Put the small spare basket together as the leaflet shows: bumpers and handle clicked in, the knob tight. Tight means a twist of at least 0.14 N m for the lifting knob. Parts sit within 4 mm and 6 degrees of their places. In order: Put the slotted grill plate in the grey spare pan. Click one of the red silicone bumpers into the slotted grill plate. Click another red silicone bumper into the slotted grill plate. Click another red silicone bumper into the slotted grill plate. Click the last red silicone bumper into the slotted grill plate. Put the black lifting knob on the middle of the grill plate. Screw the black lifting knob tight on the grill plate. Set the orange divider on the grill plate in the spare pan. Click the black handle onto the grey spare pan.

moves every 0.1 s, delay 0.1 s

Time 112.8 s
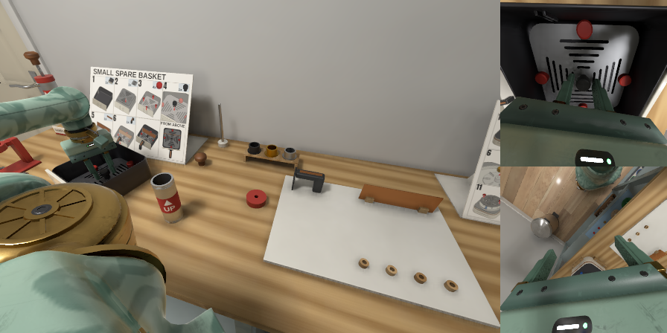C537 R584528225501600500438501579110e601504162 L389605377500600500444500417034e389535306 E552537

L500500500500447500500
L500500500500449499500e503488503
L500500499500456499500
L500500499500467500500
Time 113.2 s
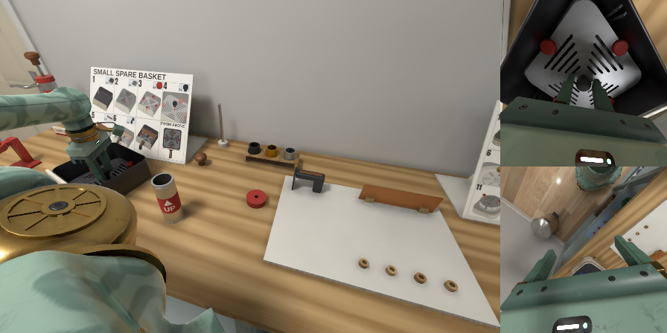C537 R584528226501600500438501579110e601504162 L390605377500600500516500401034e390530308 E552537

L500499500500481500500
hold
hold
L499500499
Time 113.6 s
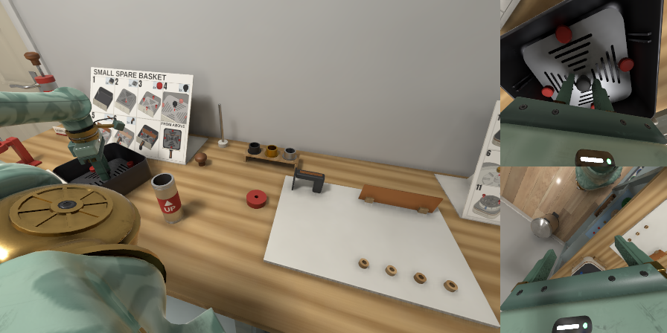C537 R584528226501600500438500579110e601504162 L390605377500600500539500408034e391528308 E552537

L499500499500500500467
hold
hold
hold
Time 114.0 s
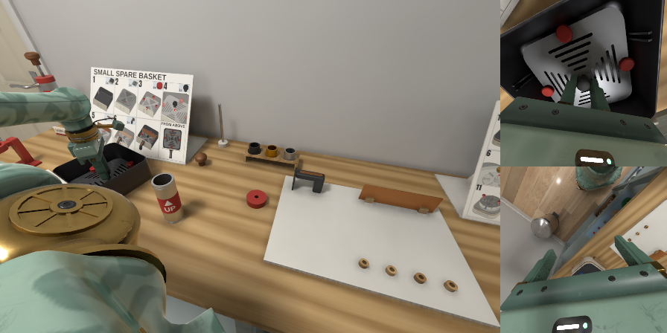C537 R584528226501600500438500579110e601504162 L390605377500600500539500408024e391528308 E552537

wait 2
L500502500500508500500
L500505500500517500500
L500505500500524500500e497511498
L500505500500530500500e496514496
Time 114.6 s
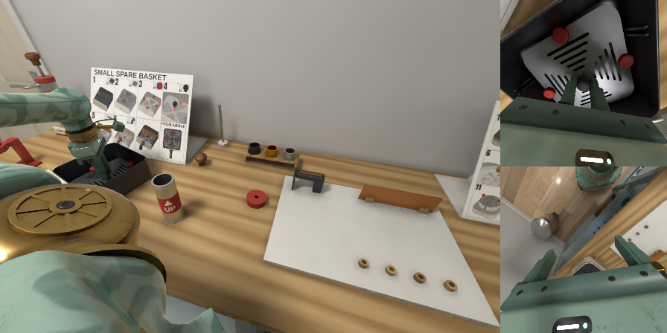C537 R584528226501600500438500579110e601504162 L389605377500600500524500403024e390530308 E552537

L500505500500541500500e496516495
L500505500500551501500
L500505500501556501500
L500505500501557500500e497516497
